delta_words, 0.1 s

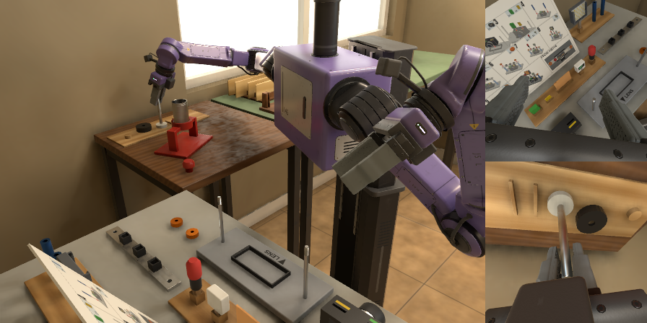R -350 462 1485, -39 90 18, -42 0 -91, 19. L 140 283 514, -79 60 -12, 10 32 94, 94. Base. Camera 577, -2 44 90, 100 4 0

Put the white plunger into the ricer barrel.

R right 0 tipaway 0 close 11 L right 0 B500500500
